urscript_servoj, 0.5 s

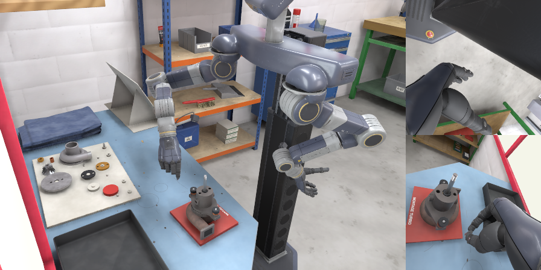R joints 38 67 -92 105 73 -58 0, 401 -1 159, -9 3 -99, 39 92 -1, 0, tips 15 37 124, 16 55 125, 7 45 63, -10 42 56, -22 42 51. L joints -17 -63 -17 120 0 -103 0, -147 185 60, -91 39 -14, -2 29 96, 96, tips 15 12 123, 21 -106 124, 4 -106 125, -13 -107 122, -28 -104 102. Torso joints 585. Base. Camera 825 841 869, -46 -73 -50, -86 51 3
servoj([0.6716, 1.1717, -1.5979, 1.8345, 1.2822, -1.0095, -0.0078]) # right
rq_move(255) # right
set_thumb([0.015, 0.037, 0.124]) # right
set_index([0.016, 0.055, 0.125]) # right
set_middle([0.007, 0.045, 0.063]) # right
set_ring([-0.010, 0.042, 0.056]) # right
set_little([-0.022, 0.042, 0.051]) # right
servoj([-0.2997, -1.0922, -0.3006, 2.0920, -0.0083, -1.7992, 0.0057]) # left
rq_move(0) # left
set_thumb([0.015, 0.012, 0.123]) # left
set_index([0.021, -0.106, 0.124]) # left
set_middle([0.004, -0.106, 0.125]) # left
set_ring([-0.013, -0.107, 0.122]) # left
set_little([-0.028, -0.104, 0.102]) # left
set_torso([0.585])
set_base([0.000, 0.000, 0.0000])

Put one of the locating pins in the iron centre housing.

servoj([0.3287, 1.2123, -1.5282, 1.7463, 1.2256, -1.0254, 0.1679]) # right
set_thumb([0.016, 0.048, 0.120]) # right
set_index([0.018, 0.044, 0.121]) # right
set_little([-0.021, 0.041, 0.051]) # right
servoj([-0.2993, -1.0919, -0.3011, 2.0910, -0.0086, -1.7988, 0.0062]) # left
set_base([0.000, 0.000, 0.0002])
